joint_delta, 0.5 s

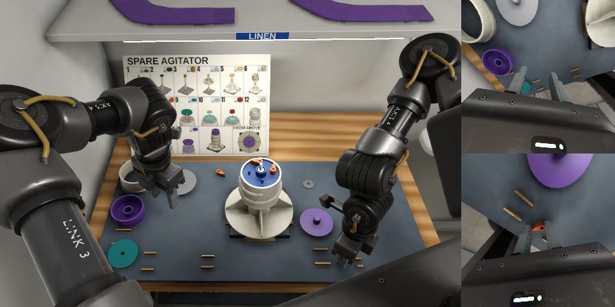R joints 96 12 -124 137 -62 -18 -5, 323 -149 32, 0 0 -100, 54 -84 0, 27. L joints 111 21 -126 94 -61 18 -75, 561 210 134, 0 0 -100, -83 -55 0, 45. Torso joints 696. Base. Camera 27 221 814, 65 -22 -73, -34 -94 -2

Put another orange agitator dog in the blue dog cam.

R572504543521501583507490 B500500500
